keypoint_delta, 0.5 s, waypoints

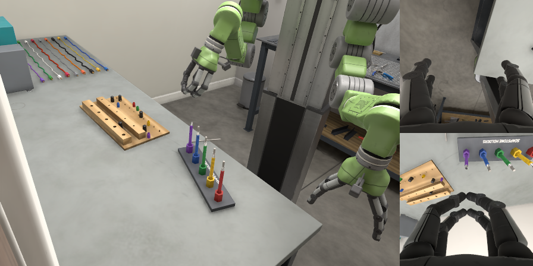R -1 404 877, -40 90 -15, 37 1 -93, 0, tips 19 -8 146, 18 7 147, -18 8 146, -18 -7 146. L 379 494 469, 0 100 0, -76 0 65, 126, tips 18 74 147, 18 -74 147, -18 -74 147, -18 74 147. Base. Camera 670, 4 54 84, 100 -8 0

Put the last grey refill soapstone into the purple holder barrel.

R500500500453499617547501383t500433501i500566500m500565500r500433501 L500500500500500500500500500 B500500500
